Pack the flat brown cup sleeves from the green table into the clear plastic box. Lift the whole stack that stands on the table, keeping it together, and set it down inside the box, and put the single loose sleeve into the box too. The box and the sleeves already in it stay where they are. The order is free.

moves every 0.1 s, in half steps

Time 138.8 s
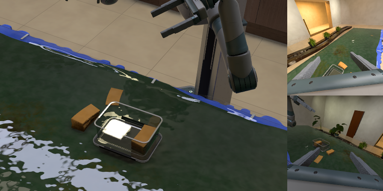C540 R438762726503528404400492494128e462809836 L516726622412542480477498597128e601774610

R502498504 L502498504
L497504499
L494514492500498500497
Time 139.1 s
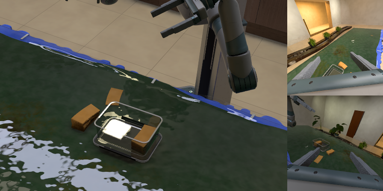C540 R438762727503529404400492494128e462809836 L515727622412542480477498597128e601774610

L480540483502496499500
L463570477503494496497
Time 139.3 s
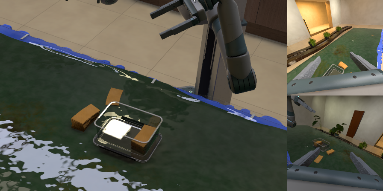C540 R438762727503529404400492494128e462809837 L514729621412542479476498597125e600776610

L446598479504492495500
L435618484504490495497
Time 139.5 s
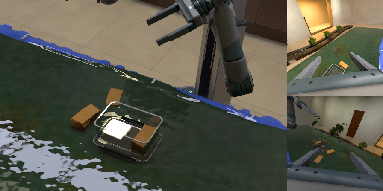C540 R438762727503529404400492494128e462809836 L511735618413544478474497597122e598782612

L429626494504486495500
L425630503506484495500
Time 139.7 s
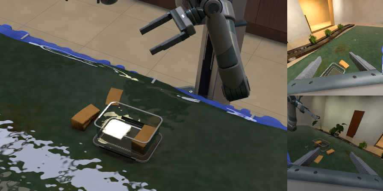C540 R438762726503529404400492494128e462809836 L505745617414545476471496596119e597790614

L422630514507480492500
L420628524509478491495
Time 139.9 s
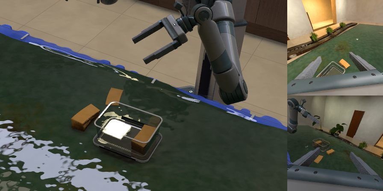C540 R438762726503529404400492494128e462809836 L499756617416547473466495594119e596795617

L419626536511472487500
L419622544513468486497e436510502
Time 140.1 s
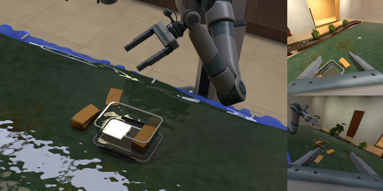C540 R438762726503529404400492494128e462809836 L492766619420551469460493591114e594797618

L423618552517464484500e401510505
L426614557518460484500e367528518
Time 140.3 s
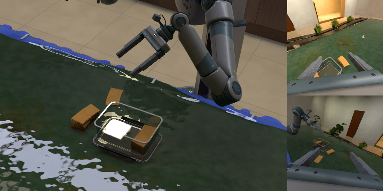C540 R438762726503529404400492494128e462809836 L486775623425555463451491587111e588798618

L431606563520458483500e354522522
L440598566519456481495e356502519
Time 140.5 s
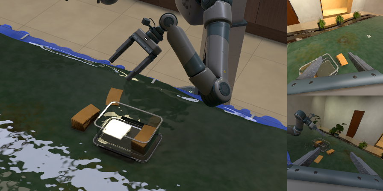C540 R438762726503529404400492494128e462809836 L480785627432561459441489580111e577800619

L450588564518458482500e373480512
L461580559516462483500e401448496
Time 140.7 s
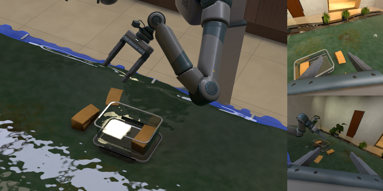C540 R438762726503529404400492494128e462809836 L476792632441566454431488572106e567800620

L469574557516464483500e416422483
L475574551516464483500e423398477
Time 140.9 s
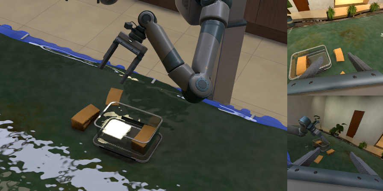C540 R438762727503529404400492494128e462809836 L472798636448570451424489564106e559795620

L479576551518464482496e422398484
L485584553518462484500e419412497
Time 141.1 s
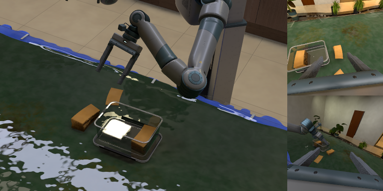C540 R438762727503529404400492494128e462809836 L470804640457575450418490556102e553787618

L489590556520458483500e415432511
L495602559519456481500e416460521
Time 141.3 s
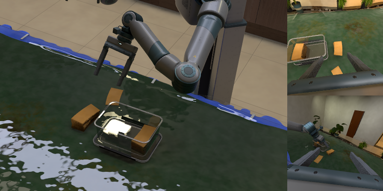C540 R438762727503529404400492494128e462809836 L469811644465579449412491546102e547781618

L499612564521456480500e418484534
L508618563519460481500e430496534
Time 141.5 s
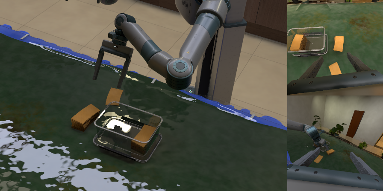C540 R438762727503529404400492494128e462809836 L469819649476583450406494535102e540779620

L519620562518464484497e443494530
L526600550514472488497e462488518
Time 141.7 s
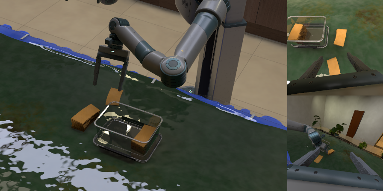C540 R438762727503529404400492494128e462809836 L469829654485586452403497525099e535779623

L526572536510480493500e476490510
L521542523506488495500e487490505
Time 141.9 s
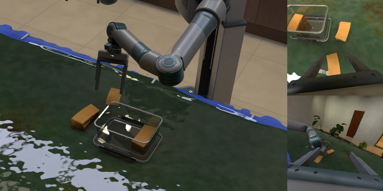C540 R438762727503529404400492494128e462809836 L471836657491588454402499518099e533777624

L516524514e492490502
Le494490501
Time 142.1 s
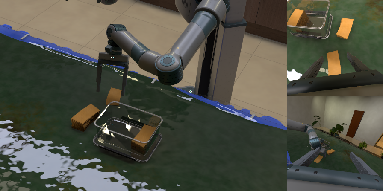C540 R438762727503529404400492494128e462809836 L473838658493589454401500516099e532777624

hold
hold
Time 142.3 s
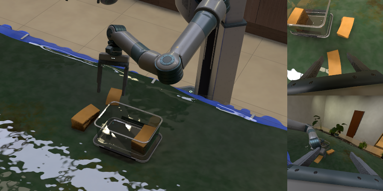C540 R438762727503529404400492494128e462809836 L473839659493589455401500515099e532776624

hold
L501498502
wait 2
L502496504
hold
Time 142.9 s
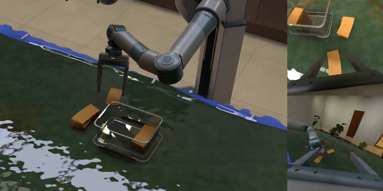C540 R438762727503529404400492494128e462809836 L473839659493589455401500516099e532776624

hold
hold
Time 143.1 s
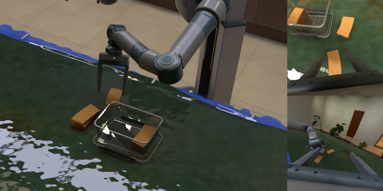C540 R438762727503529404400492494128e462809836 L473839659493589455401500516099e532776624

L505506506500500500492e496498502
L511516512500500500480e495498503
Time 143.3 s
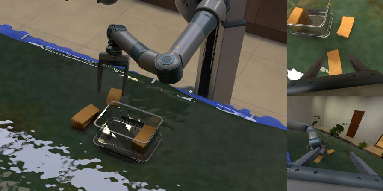C540 R438762727503529404400492494128e462809836 L473839659493589455401500516082e532776624

L514532518e492494502
L516540518500502500500e490492503
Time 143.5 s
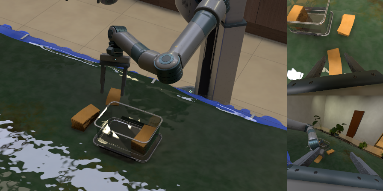C540 R438762727503529404400492494128e462809836 L474842660493589455401500516079e532775624

L513540516e492494502
L509534509
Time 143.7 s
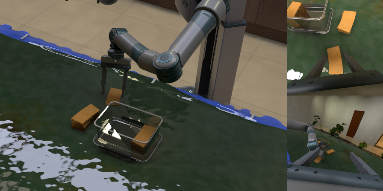C540 R438762727503529404400492494128e462809836 L475845662493589455401500516079e531775625

L505522506
L504512503
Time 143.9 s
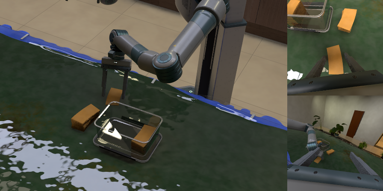C540 R438762727503529404400492494128e462809836 L475847662493589455401500516079e530775625

hold
hold
L503504501502500499461
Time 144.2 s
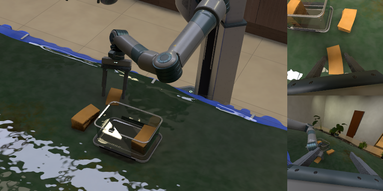C540 R438762727503529404400492494128e462809836 L475847662493589455401500516079e530775625

hold
hold
